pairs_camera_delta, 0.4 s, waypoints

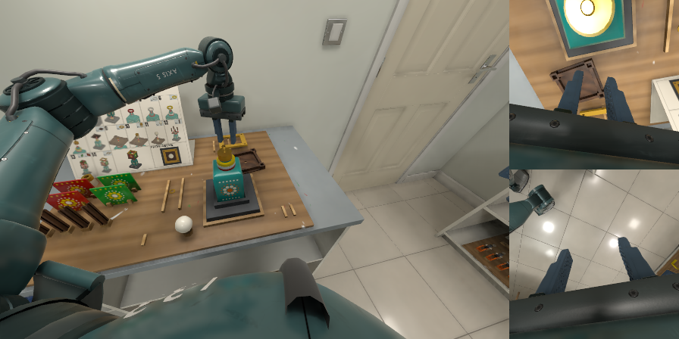R 425 24 274, -1 73 68, 64 -52 56, 63. L -83 -92 505, 1 74 67, -97 -15 17, 30. Base. Head 12 43. Camera 476, 0 -73 -68

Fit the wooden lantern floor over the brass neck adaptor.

R: position x=+0 y=+0 z=+0 | L: position x=-4 y=+26 z=+132 rotation rx=+0.4 ry=-21.4 rz=-19.1 | base forward=+0 left=+0 turn_left=+0.0
